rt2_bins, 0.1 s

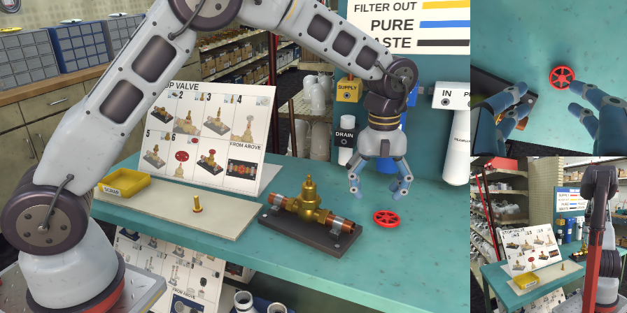R 742 -463 91, 1 0 -100, 27 -96 1, 57, tips 18 -37 147, 18 37 147, -18 37 147, -18 -37 147. Camera 20 -535 514, 78 46 -43, 47 -88 -7

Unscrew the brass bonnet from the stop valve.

0 124 135 135 129 129 113 139 128 128 128 128 128 128 128 128 128 128 128 128
